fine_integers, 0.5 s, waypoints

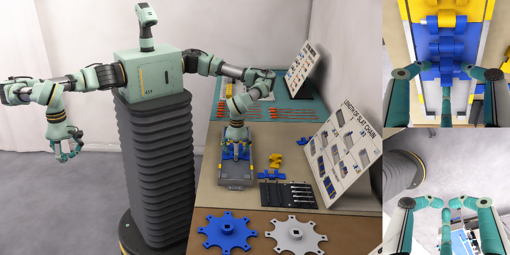R 387 -464 213, 0 0 -100, 6 -100 0, 12, tips 0 -14 132, 12 7 132, -12 7 133. L 451 200 47, -5 3 -100, 9 100 3, 59, tips 0 39 146, 35 -19 146, -29 -17 146. Base. Camera 1445 -520 807, -79 41 -45, 47 88 -4
38688,-46396,21273,-31387,-992,-34,1174,0,-1432,13222,1165,686,13225,-1199,676,13254,45125,19961,4737,-1451,-30840,-493,5945,0,3914,14611,3528,-1932,14631,-2948,-1656,14613,0,0,0

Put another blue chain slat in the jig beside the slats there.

38712,-46407,21257,-31393,-995,-35,1206,0,-1379,13231,1222,707,13255,-1198,692,13280,45126,19958,4717,-1451,-30834,-498,9544,0,5631,14616,5366,-3057,14629,-4820,-2801,14618,3,4,-4
